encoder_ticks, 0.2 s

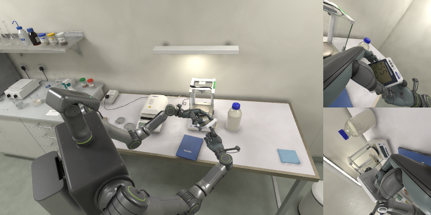R joints 33 -2 65 86 -61 82, 743 63 249, 11 82 57, 39 49 -78, 0, tips 25 52 95, 20 59 149, 7 52 89, -12 47 79, -26 46 71. L joints 26 11 96 48 -58 44, 741 108 253, 16 -90 -41, -98 -18 0, 94, tips 17 2 150, 28 -109 149, 7 -110 149, -12 -52 66, -26 -50 60. Torso joints 832. Camera 97 -596 1178, 34 70 -63, 85 -51 -11
2429,2023,2784,3029,1356,2982,0,25,52,95,20,59,149,7,52,89,-12,47,79,-26,46,71,2342,2175,3145,2597,1393,2548,94,17,2,150,28,-109,149,7,-110,149,-12,-52,66,-26,-50,60,832

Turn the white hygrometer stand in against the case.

2430,2020,2789,3025,1356,2987,0,25,52,95,19,58,148,7,52,89,-12,47,79,-26,46,71,2342,2175,3145,2596,1393,2548,79,20,-35,151,26,-86,149,7,-91,147,-12,-52,66,-26,-50,60,832
